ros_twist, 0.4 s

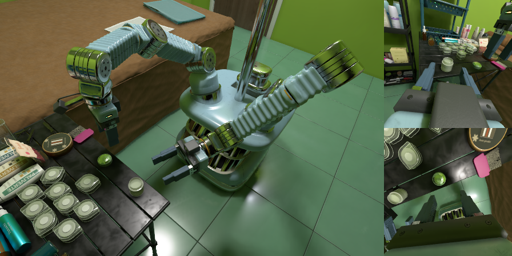R 645 -102 81, 1 0 -100, -21 -98 0, 58. L 615 85 53, 92 -37 -14, -37 -93 0, 62. Camera 863 337 577, -58 -39 -71, -62 78 8

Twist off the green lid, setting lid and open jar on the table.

right_twist: {linear: {x: -0.055, y: -0.021, z: 0.039}, angular: {x: 0.00, y: 0.00, z: 0.00}}
right_gripper: {position: 0.058}
left_twist: {linear: {x: -0.053, y: 0.022, z: 0.043}, angular: {x: 0.00, y: 0.00, z: 0.00}}
left_gripper: {position: 0.062}
